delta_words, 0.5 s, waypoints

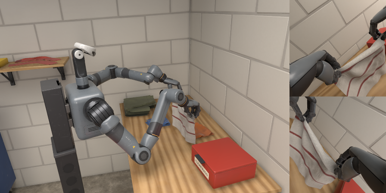R 236 606 1186, 14 98 15, 81 -21 54, 0, tips 17 42 121, 25 59 125, 6 59 125, -13 53 122. L 177 568 1414, 21 98 -6, -98 21 1, 0, tips 18 -45 120, 25 -59 125, 6 -58 124, -13 -53 121. Base. Camera 844, -2 37 93, 100 6 0

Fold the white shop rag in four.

R left 1 near 1 tipaway 0t506531482i498477490m500487494r500500499 L left 1 near 1 tipaway 0t504473484i498523490m500511495r500500500
